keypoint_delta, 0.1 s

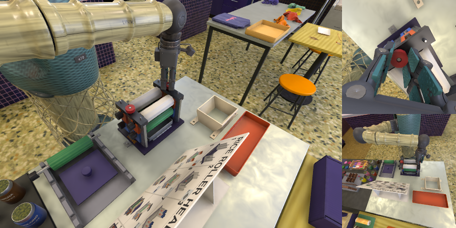R 9 394 532, 0 100 0, -10 0 -99, 27. Base. Camera 1432, 4 73 68, 100 -5 0

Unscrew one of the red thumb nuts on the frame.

R500503499487501472511501528 B500500500
